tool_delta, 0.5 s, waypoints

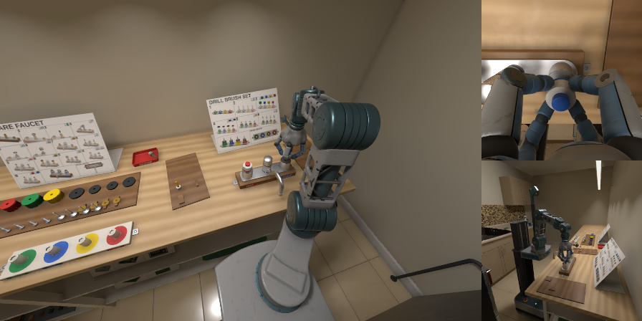R 224 555 555, 0 100 0, 88 0 -47, 34, tips 0 -28 156, 26 0 156, 0 25 157, -27 0 157. Base. Head -16 47. Camera 684, 0 73 68, 100 0 0

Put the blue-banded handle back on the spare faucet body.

R500500515500500500486t500523488i466500479m500464477r536500478 E501500
